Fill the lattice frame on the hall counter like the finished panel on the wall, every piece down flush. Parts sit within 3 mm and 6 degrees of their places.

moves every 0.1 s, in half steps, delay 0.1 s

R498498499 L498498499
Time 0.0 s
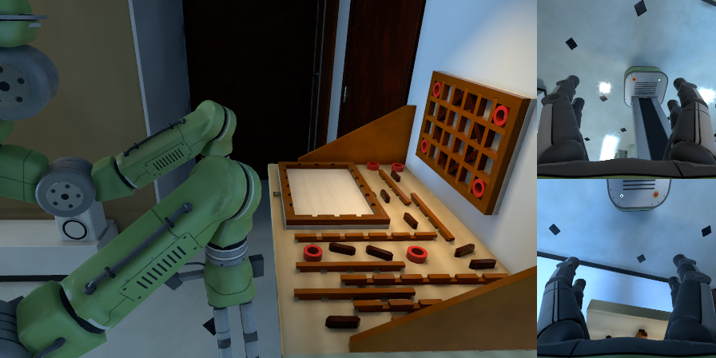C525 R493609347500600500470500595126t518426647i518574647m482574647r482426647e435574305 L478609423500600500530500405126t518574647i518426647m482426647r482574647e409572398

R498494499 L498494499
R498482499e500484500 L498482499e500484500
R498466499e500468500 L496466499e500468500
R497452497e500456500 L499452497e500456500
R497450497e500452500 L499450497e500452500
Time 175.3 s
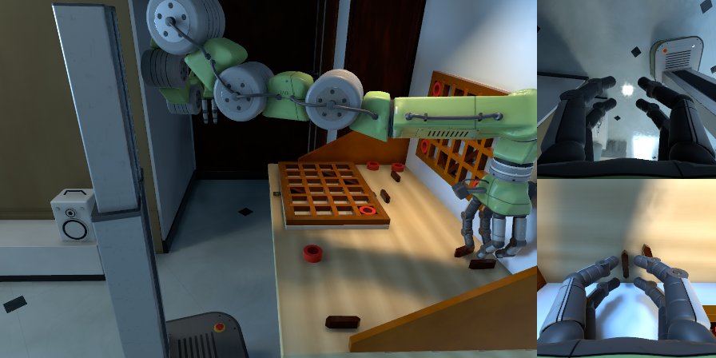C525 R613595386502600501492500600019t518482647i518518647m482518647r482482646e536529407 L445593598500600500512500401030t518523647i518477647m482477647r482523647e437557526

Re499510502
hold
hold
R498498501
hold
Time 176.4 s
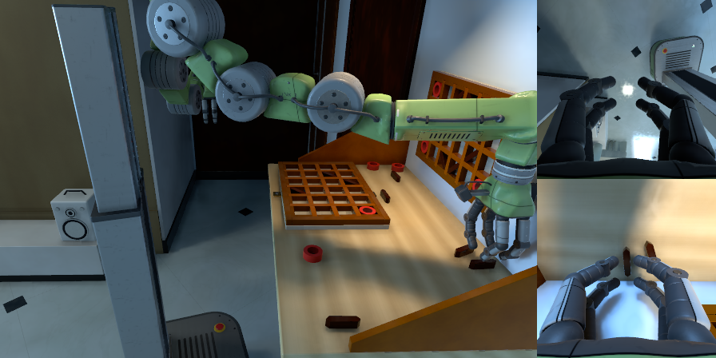C525 R613595386504600500492500600019t518482647i518518647m482518647r482482646e536531407 L444593598500600500512500401030t518523647i518477647m482477647r482523647e437557526

hold
R497512503500496500500
R497526505500494500500
R497532503
R498530501499498498500
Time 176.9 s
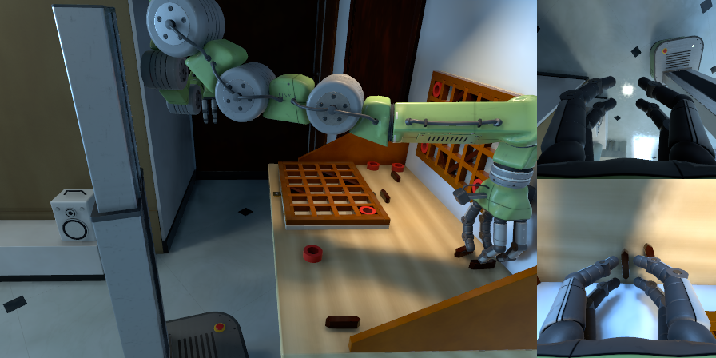C525 R613598387503600500490500599019t518482647i518518647m482518647r482482646e536532407 L444593598500600500512500401030t518523647i518477647m482477647r482523647e437557526

R498518501
hold
hold
R496498501
Rt500503500i500497500m500497500r500502500
Rt500505500i500495500m500495500r500504500
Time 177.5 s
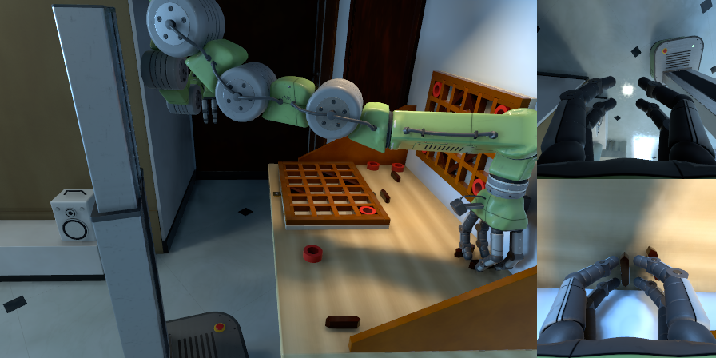C525 R613602387504600500489500599019t518482647i518518647m482518647r482482646e536534407 L444593598500600500512500401030t518523647i518477647m482477647r482523647e437557526

Rt500505500i500495500m500495500r500504500
Rt500505500i500494500m500494500r500505500
Rt500505500i500494500m500494500r500505500
Rt500501500i500499500m500494500r500505500
Rt500503499i500495498m500496499r500503499
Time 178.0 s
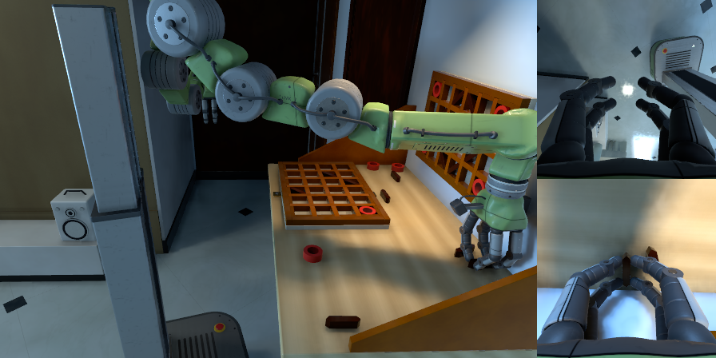C525 R613602387504600500489500599009t518488647i518513648m482512647r482486647e536534407 L444593598500600500512500401030t518523647i518477647m482477647r482523647e437557526

Rt500507497i500490496m500492496r500508497
Rt500510495i500485493m500487493r500512494
Rt500511495i500485493m500487493r500513494
R498494501
R498476501t500510496i500486494
R495456504
R486450517502498499500
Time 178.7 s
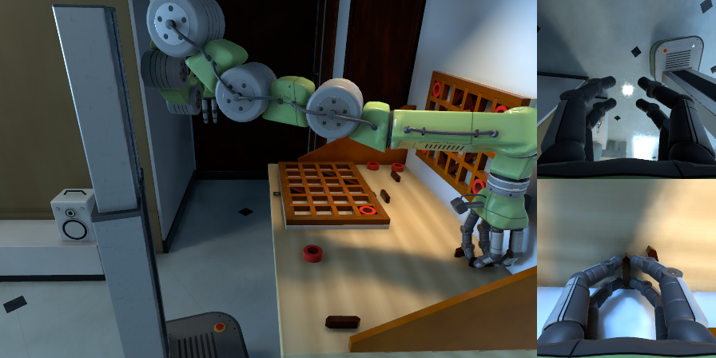C525 R614600387504600500489500599007t518489647i518512647m482511646r482488646e536533407 L444593598500600500512500401030t518523647i518477647m482477647r482523647e437557526

R477452534502496499500
R470446551500492500500
R463438564499490502500
R459430569501492502500
R459432569501492502500
